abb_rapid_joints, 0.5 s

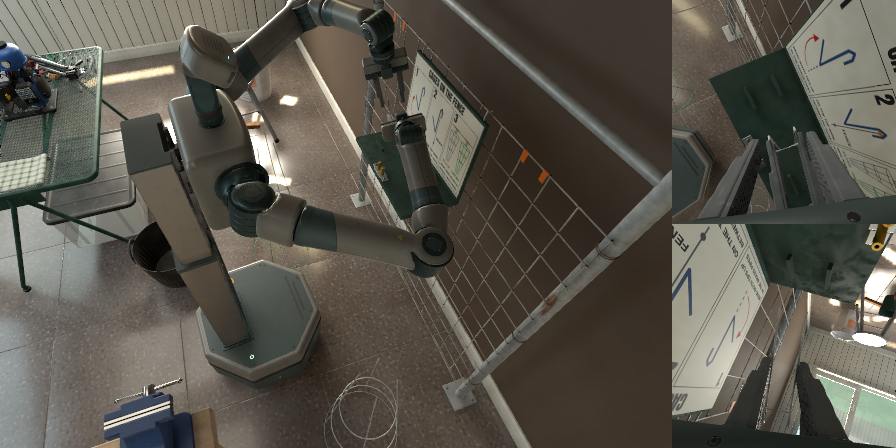R joints 80 40 -75 115 76 -36 -4, 636 38 1155, 35 84 -40, -93 27 -24, 31. L joints 110 23 -84 100 93 -96 -34, 625 55 1210, 30 0 -95, 89 -36 28, 55. Torso joints 733. Base. Camera 17 -855 1959, 25 55 -80, 92 -40 1
T_ROB_R: MoveAbsJ [80.2,39.6,-74.6,114.8,76.4,-35.8,-4.2], vmax, fine, tool0;
T_ROB_R: g_MoveTo 31.0;
T_ROB_L: MoveAbsJ [109.9,22.9,-84.0,99.9,93.2,-96.1,-33.9], vmax, fine, tool0;
T_ROB_L: g_MoveTo 54.6;
Set_torso [733.0];
Set_base [0.0,0.0,0.0];

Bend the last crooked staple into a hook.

T_ROB_R: MoveAbsJ [80.3,39.6,-74.6,114.8,76.5,-35.8,-4.3], vmax, fine, tool0;
T_ROB_R: g_MoveTo 21.3;
T_ROB_L: MoveAbsJ [109.7,23.0,-84.1,100.2,92.7,-95.8,-34.5], vmax, fine, tool0;
T_ROB_L: g_MoveTo 23.8;
